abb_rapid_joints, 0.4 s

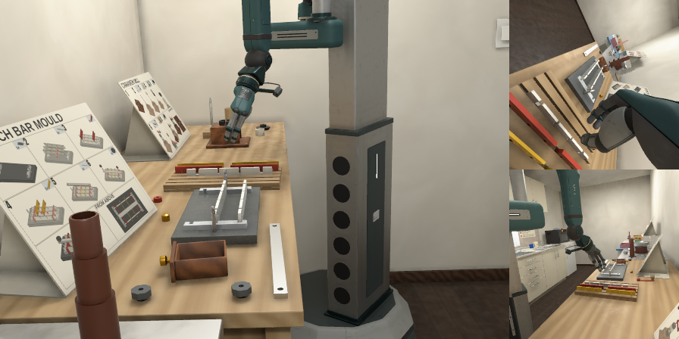R joints -93 58 121 -42 -35, 46 480 127, 34 19 -92, -50 87 0, 20, tips 15 30 125, 22 64 125, 4 64 125. Torso joints 869. Base. Camera -874 1559 412, 60 -76 -26, -79 -61 -5
MoveAbsJ [-92.5,58.2,121.2,-42.0,-34.9], vmax, fine, tool0;
g_MoveTo 19.6;
Set_thumb [14.9,29.6,124.7];
Set_index [21.5,64.0,124.9];
Set_middle [4.2,64.3,125.3];
Set_torso [868.6];
Set_base [0.0,0.0,0.0];

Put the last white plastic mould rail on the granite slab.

MoveAbsJ [-92.6,58.3,121.2,-42.0,-34.9], vmax, fine, tool0;
g_MoveTo 19.8;
Set_thumb [14.9,29.6,124.8];
Set_index [21.5,64.5,125.0];
Set_middle [4.2,64.4,125.4];
Set_base [31.8,0.5,1.8];
